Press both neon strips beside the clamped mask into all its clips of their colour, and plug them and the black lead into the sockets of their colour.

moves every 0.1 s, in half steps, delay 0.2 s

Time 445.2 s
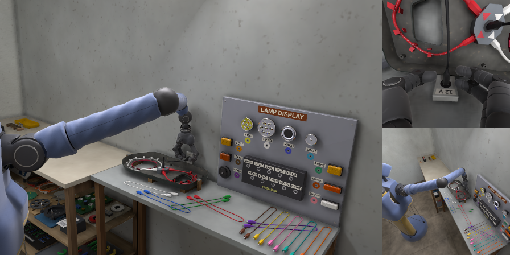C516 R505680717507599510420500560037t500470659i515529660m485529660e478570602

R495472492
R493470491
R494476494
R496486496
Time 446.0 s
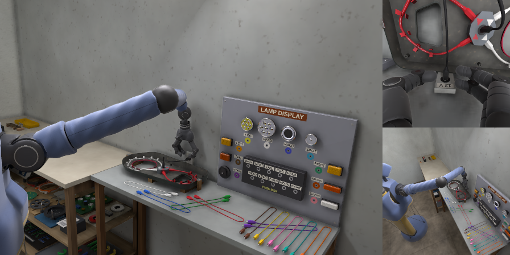C516 R504674716507599510420500560037t500470659i515529660m485529660e478567601

R498498496t500505500i500495500m500495500
R498502496
R498510498498500502500t500504500i500495500m500495500
R498514498t500503500i500496500m500496500
R498514498
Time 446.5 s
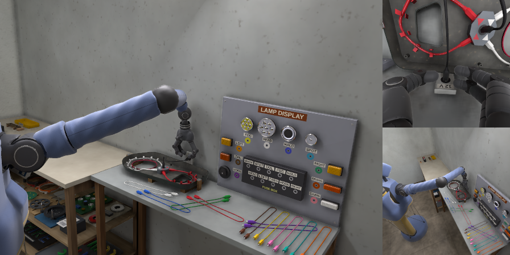C516 R504675716507599510420500560029t500474659i515525660m485525660e478567601

R498512498t500498500i500499500m500500501
R498508498t500501499i500497499m500498499
R498504498t500502500i500499500m500499500
Rt500502499i500498499m500498499
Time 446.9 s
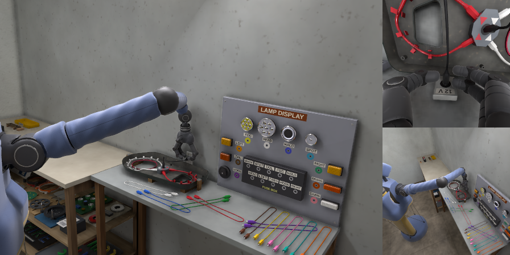C516 R504679716506599509420500560025t500475659i515522660m485523660e478569602

Rt500501500i500501500m500500501
R498496496
hold
Rt500504501i500496501m500496500
Rm500494500
Rt500505500i500495500
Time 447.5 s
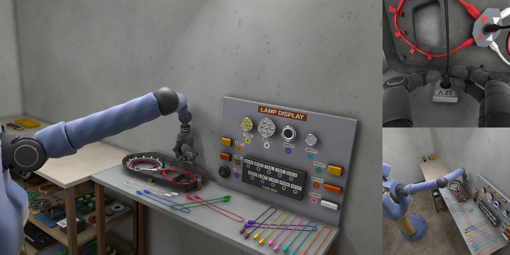C516 R504679716506599509420500560022t500477658i515521660m485522661e478570602

Rt500504500i500495500m500495500
Rt500503500i500495500m500494500
Rt500503500i500495500m500494500
Rt500504500i500495500m500500499
